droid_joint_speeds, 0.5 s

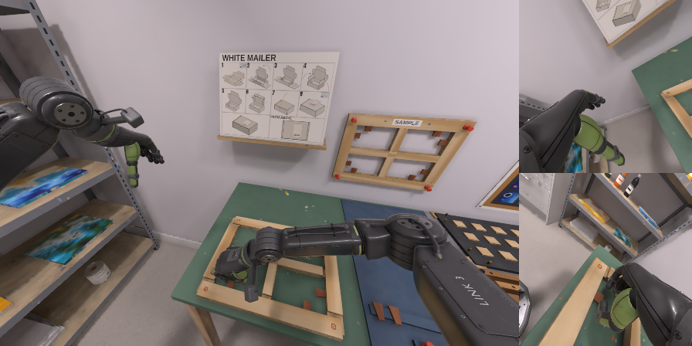R joints 78 17 -102 102 67 -40 12, 373 105 28, 1 3 -100, 16 99 3, 11, tips 17 28 106, 18 66 108, 6 43 74, -10 41 65, -21 39 59. L joints 94 64 -61 102 76 -91 35, 502 331 337, 1 0 -100, -100 0 -1, 96, tips 15 12 123, 21 -106 124, 4 -106 125, -13 -107 122, -28 -104 102. Torso joints 400. Base. Camera 112 6 589, 84 4 -54, 5 -100 0

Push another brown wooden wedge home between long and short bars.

[0.08, 0.01, 0.03, 0.05, 0.07, -0.04, 0.02, 0.88, 0.000, 0.000, 0.000, 0.000, 0.000, 0.000, 0.000, 0.000, 0.000, 0.000, 0.000, 0.000, 0.000, 0.000, 0.000, 0.00, 0.00, 0.00, 0.00, 0.00, 0.00, 0.00, 0.00, 0.000, 0.000, 0.000, 0.000, 0.000, 0.000, 0.000, 0.000, 0.000, 0.000, 0.000, 0.000, 0.000, 0.000, 0.000, 0.001, 0.000, 0.000, 0.000]
